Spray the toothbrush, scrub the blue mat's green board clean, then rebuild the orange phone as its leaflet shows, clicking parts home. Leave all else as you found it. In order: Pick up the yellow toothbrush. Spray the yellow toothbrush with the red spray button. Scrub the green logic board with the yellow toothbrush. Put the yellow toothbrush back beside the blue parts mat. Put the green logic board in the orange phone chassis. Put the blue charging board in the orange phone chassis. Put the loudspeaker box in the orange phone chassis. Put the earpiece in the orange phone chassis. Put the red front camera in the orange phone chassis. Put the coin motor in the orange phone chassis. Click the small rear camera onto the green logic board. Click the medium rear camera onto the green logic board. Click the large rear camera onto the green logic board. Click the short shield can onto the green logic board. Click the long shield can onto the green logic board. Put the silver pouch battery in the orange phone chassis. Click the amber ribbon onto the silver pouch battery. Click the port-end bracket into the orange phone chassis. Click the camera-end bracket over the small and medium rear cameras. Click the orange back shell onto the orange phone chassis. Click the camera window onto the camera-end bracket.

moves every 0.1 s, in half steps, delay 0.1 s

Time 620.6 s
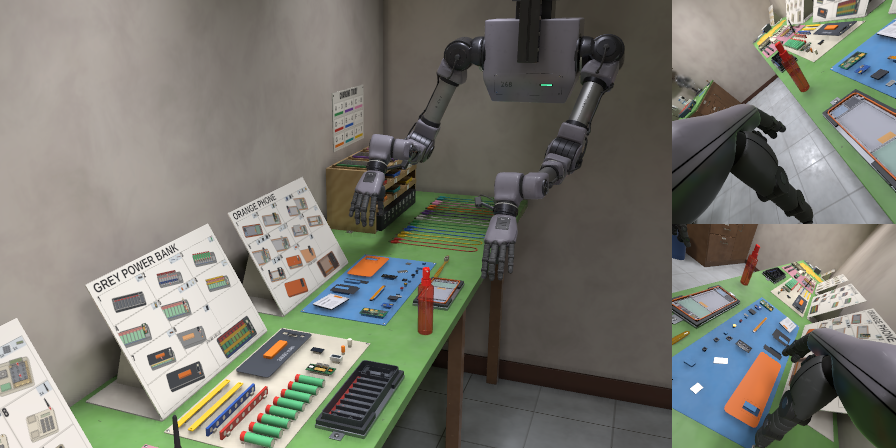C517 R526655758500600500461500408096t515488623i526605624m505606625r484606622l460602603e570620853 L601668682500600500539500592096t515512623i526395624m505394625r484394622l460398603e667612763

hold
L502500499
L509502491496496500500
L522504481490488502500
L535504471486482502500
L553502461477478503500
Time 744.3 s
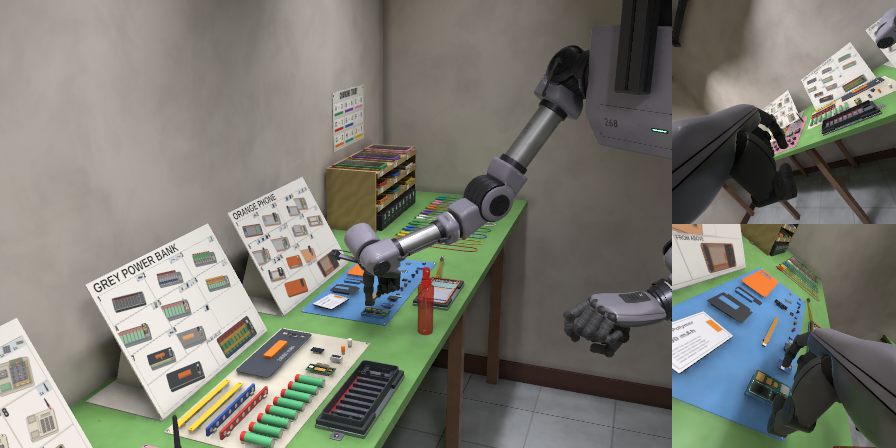C517 R523683663500600500549500587025t515519609i523574610m505544574r489540566l473538559e589612650 L602641515450587498586550503010t516471608i522436610m505457574r489460566l473463559e719622552

R500518500500502500500
R500534500499504498500
R499536498
R499526498500502500500
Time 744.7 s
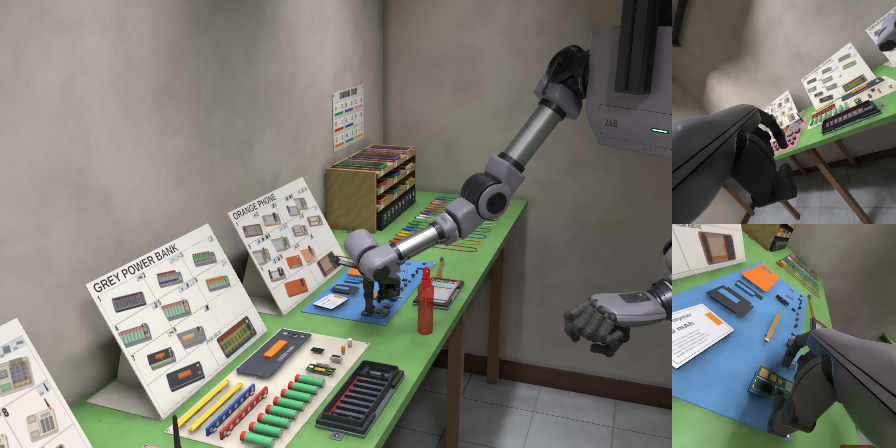C517 R524688663501600500550500587025t515519609i523574610m505544574r489540566l473538559e587611648 L602641515450587498586550503010t516471608i522436610m505457574r489460566l473463559e719622552

R500518500
hold
R498502501
R500502500
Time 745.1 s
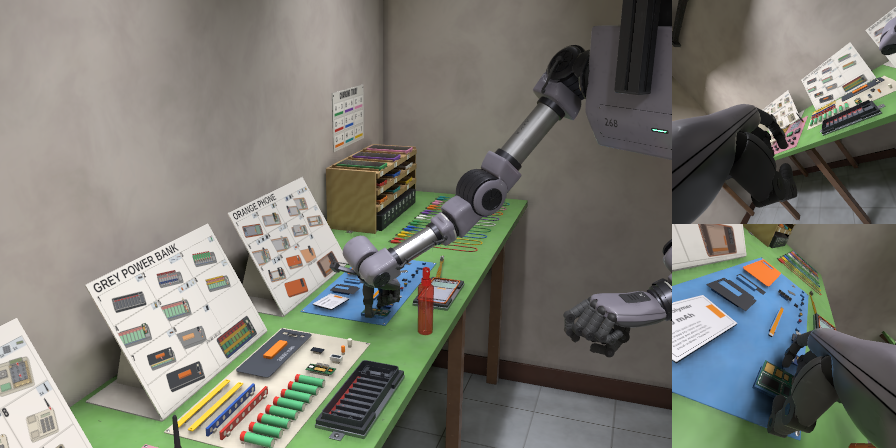C517 R523691662500600500551500586025t515519609i523574610m505544574r489540566l473538559e584608646 L602641515450586498586550503010t516471608i522436610m505457574r489460566l473463559e719622552

hold
hold
Rt500503500i500498500
Rt500506500i499495500
hold
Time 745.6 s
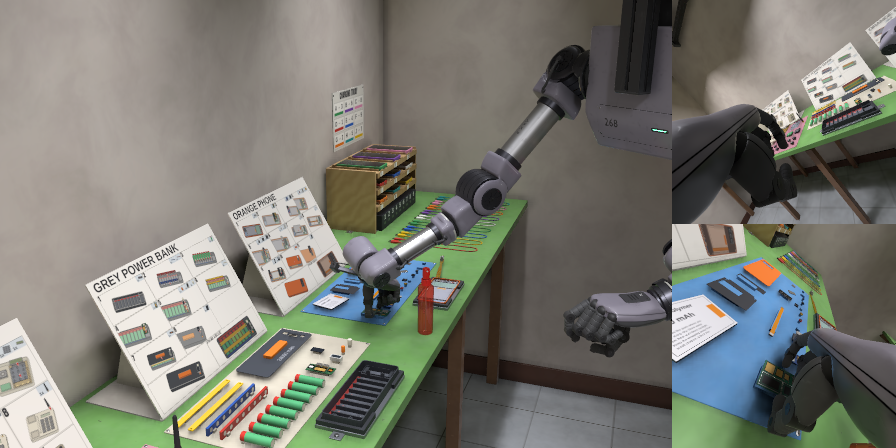C517 R523691662500600500551500586023t515520609i523573610m505544574r489540566l473538559e583608646 L602641515450587498586550503010t516471608i522436610m505457574r489460566l473463559e719622552

Rt500499500i499495500
Ri499495500
Ri499495500
Rt501502499i500499499
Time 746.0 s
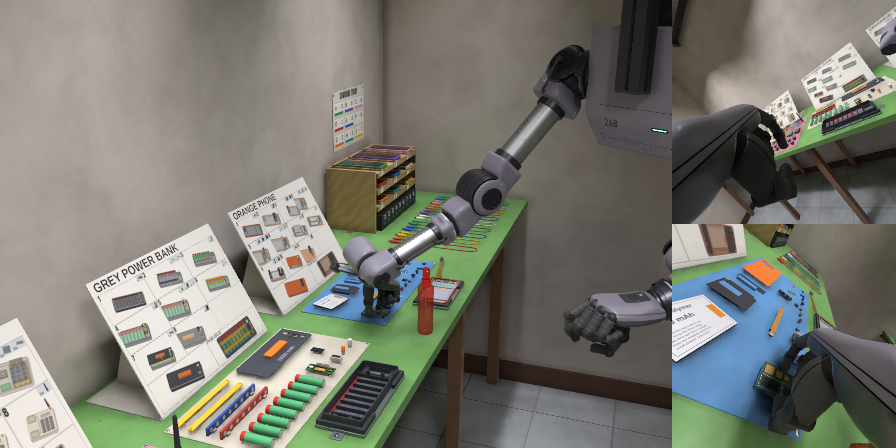C517 R523691663500600500551500586020t515520609i523567610m505544574r489540566l473538559e583608646 L602641515450587498586550503010t516471608i522436610m505457574r489460566l473463559e719622551

R500500500t501506498i500499498m500500497r500500498l500500498
Rr500500497
Rt501506499i500496499m500500497r500500497l500500497
Rt500505499m500500497r500500497
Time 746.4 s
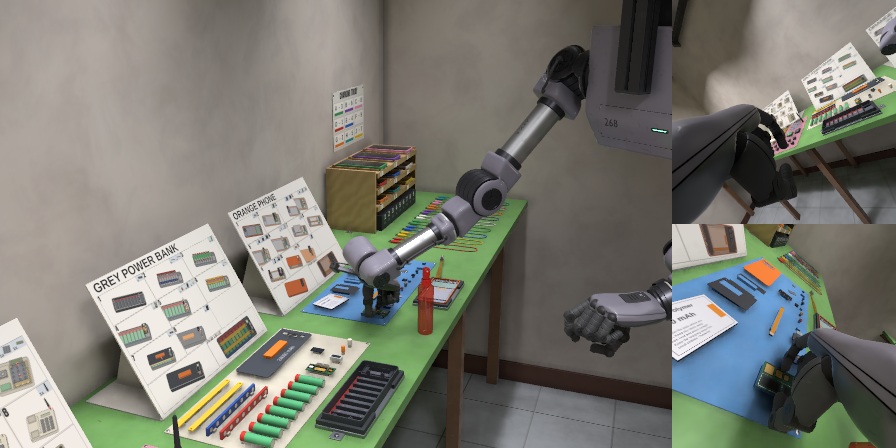C517 R523691662500600500550500586018t516522608i523567609m505544571r489540564l473538557e584608646 L602641515450586498586550503010t516471608i522436610m505457574r489460566l473463559e719622551

Rt500504499m500500497r500500497l500500498
Rm500500497l500500498
R502498504m500500497r500501498l500501498
R502482504
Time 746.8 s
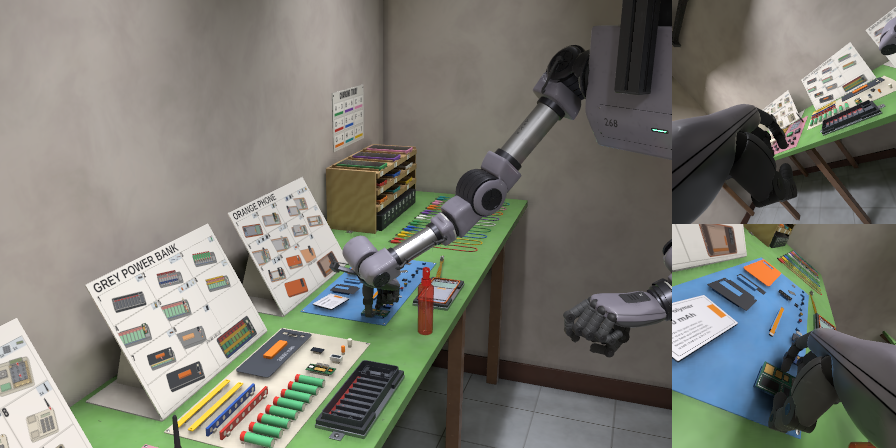C517 R523691662500600500551500586018t515522609i523566609m505544568r489540560l473538555e584608646 L602641515450586498586550503010t516471608i522436610m505457574r489460566l473463559e719622551

R506464508
R523462531501504502500t501505498i500496499r500501499l500501499
R544472555501506502500
R561488574501508502500
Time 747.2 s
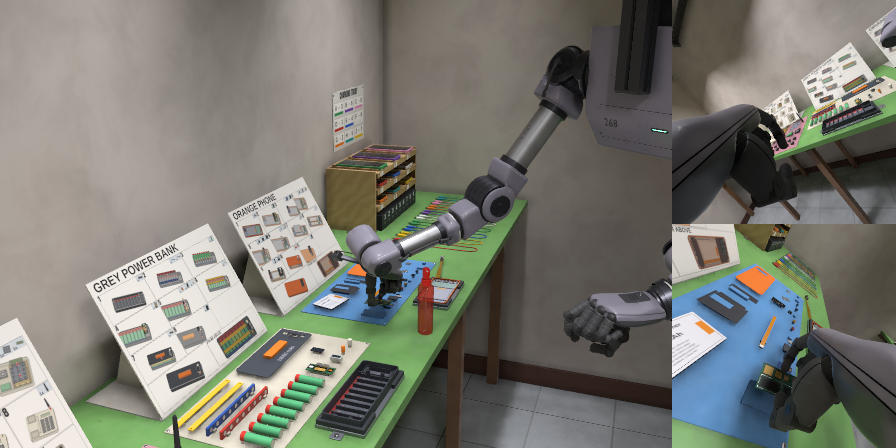C517 R526684667499600500552500585017t515523609i523566610m505544566r488541559l472539553e590613652 L602641515450586499586550503010t516471608i522436610m505457574r489460566l473463559e719622551

R566496580501508502500
R571502580501506502500
R572502578
R577500575
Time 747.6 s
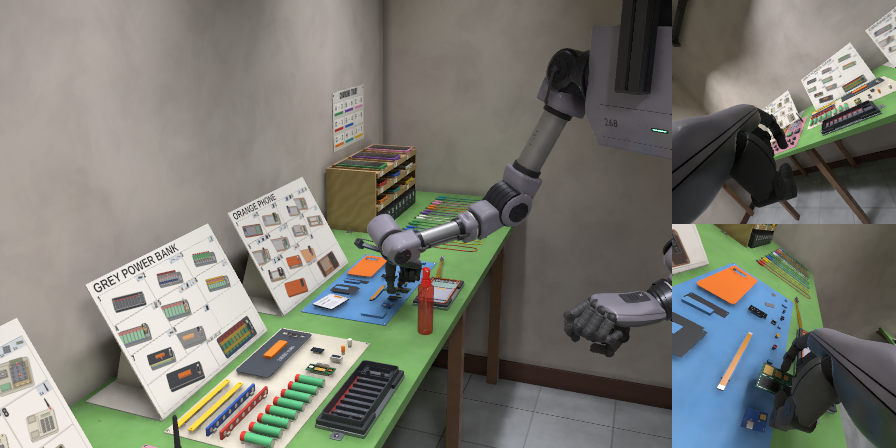C517 R541683683497600501556501583016t515524609i523567610m505544566r488542559l472540553e605621669 L602641515450587499586550503010t516471608i522436610m505457574r489460566l473463559e719622551

R579500570500500500500
R584500566500498500500
R587502558499494498500
R583504549498492496500
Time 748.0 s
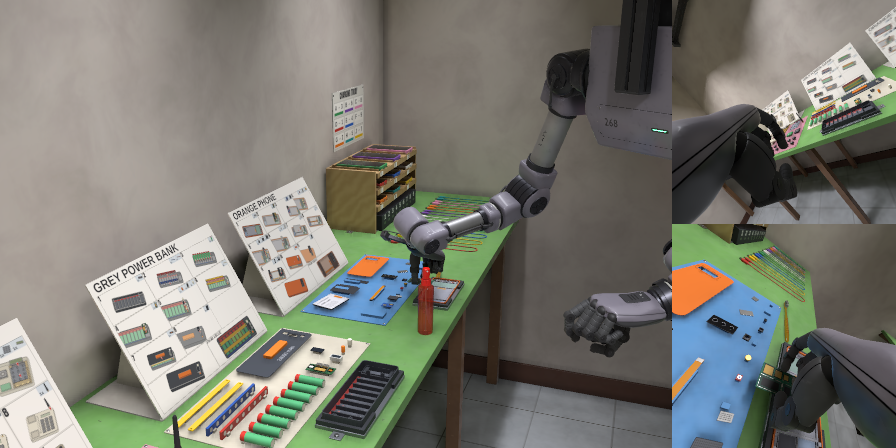C517 R558683698497600501555501584016t515524609i523567610m505544566r488542559l472540553e622622689 L602641515450587499586550503010t516471608i522436610m505457574r489460566l473463559e719622551

R575506537498492495500
R554510524498494496500
R530516513
R511516506
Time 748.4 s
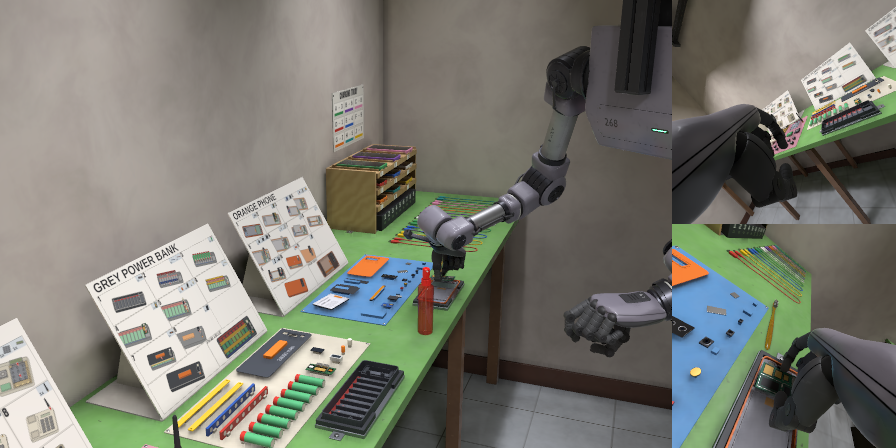C517 R572685704499600500550500586017t515524609i523567610m505544566r488542559l472540553e636617701 L603641515450587499586550503010t516471608i522436610m505457574r489460566l473463559e719622551

R503512501499500498500
hold
hold
hold
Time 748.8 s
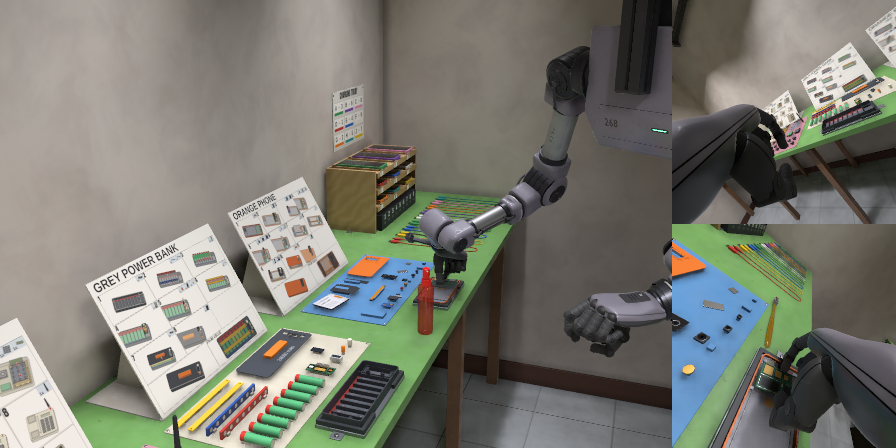C517 R573687705500600500550500586017t515524609i523567610m505544566r488542559l472540553e637617701 L602641515450587498586550503010t516471608i522436610m505457574r489460566l473463559e719622551

R501506502500502500500t500504499i500494497
R502512504500504500500
R501512502
hold
R500502500
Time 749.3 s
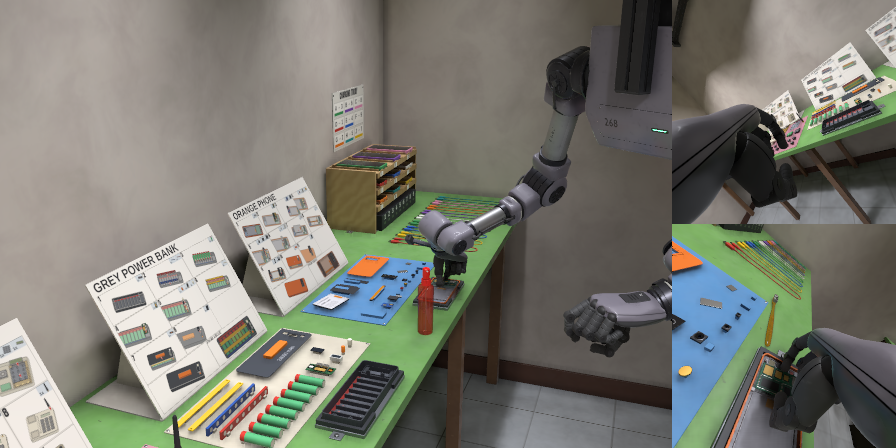C517 R573689705500600500552500586017t515524609i523566610m505544566r488542559l472540553e636618700 L602641515450587498586550503010t516471608i522436610m505457574r489460566l473463559e719622552

R500502500
hold
hold
Rt500503499i500496498
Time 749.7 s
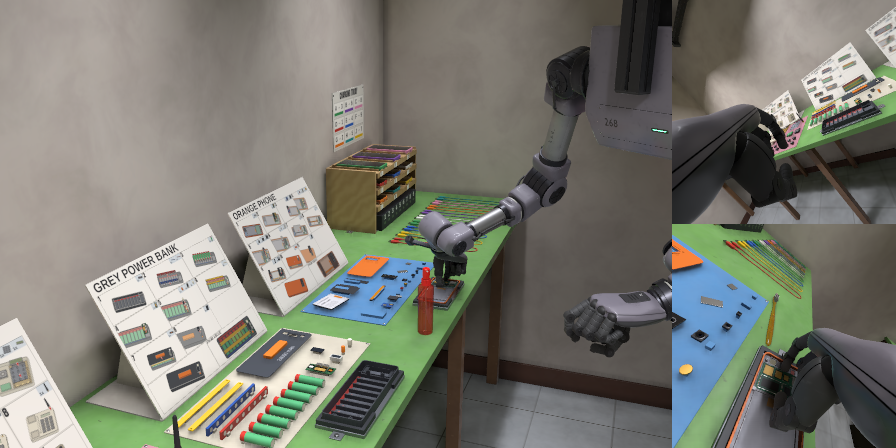C517 R573689705500600500552500586017t515524609i523566610m505544566r488542559l472540553e636618700 L602641515450587498586550503010t516471608i522436610m505457574r489460566l473463559e719622552

Rt500501500i500499500
Rt500499500i500501500
hold
Rt500498500i500502500
hold
Rt500497500i500504500
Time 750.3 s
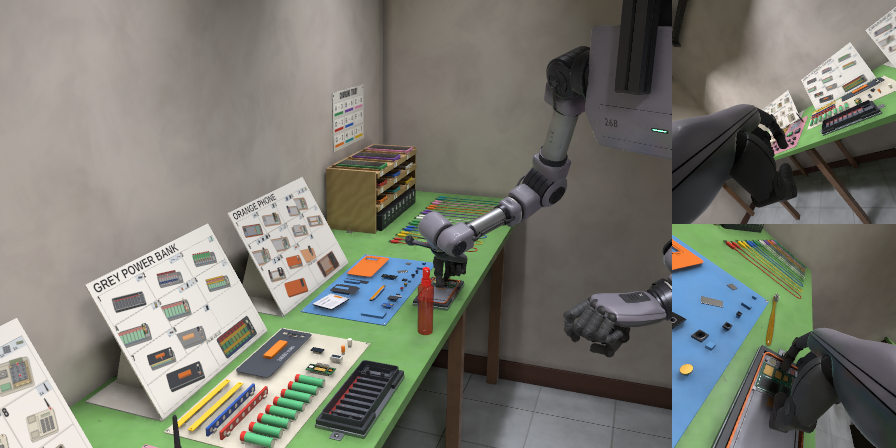C517 R573689705500600500552500586018t515522609i523567610m505544566r488542559l472540553e636618700 L602641515450587498586550503010t516471608i522436610m505457574r489460566l473463559e719622551

Rt500496500i501508500m500500502r500499502l500499502
Rt501498500i501508500m500500505r500499505l500499504
Ri501507500m500500506r500499505l500499504
Rm500500505r500499504l500499504
